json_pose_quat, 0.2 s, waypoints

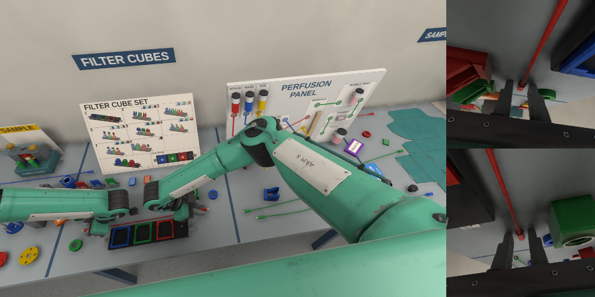R 447 16 16, 1 -62 -79, 100 1 1, 22. L 442 414 16, -2 71 -70, -100 -2 1, 22. Base. Camera 130 -11 761, 62 -11 -78, -17 -99 0
{"right": {"position": [0.447, 0.016, 0.016], "rotation": [0.236, 0.666, 0.670, -0.227], "gripper": 0.022}, "left": {"position": [0.442, 0.414, 0.016], "rotation": [0.267, -0.659, 0.646, 0.278], "gripper": 0.022}, "base": [0.000, 0.000, 0.000]}

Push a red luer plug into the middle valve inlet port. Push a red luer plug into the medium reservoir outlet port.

{"right": {"position": [0.447, 0.016, 0.014], "rotation": [0.235, 0.666, 0.670, -0.226], "gripper": 0.000}, "left": {"position": [0.442, 0.414, 0.015], "rotation": [0.264, -0.659, 0.647, 0.279], "gripper": 0.000}}
